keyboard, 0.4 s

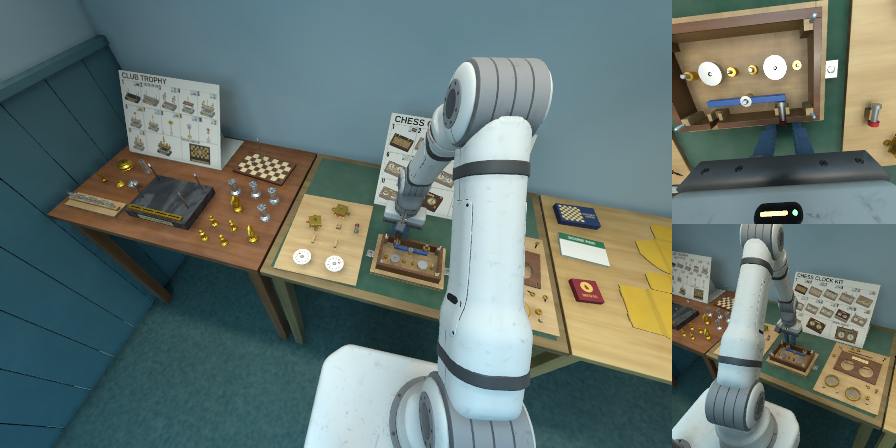R 194 726 522, 0 100 0, -96 0 28, 23. Base. Camera 764, 0 79 61, 100 0 0

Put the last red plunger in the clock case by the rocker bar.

> a2 r18 w1 x3
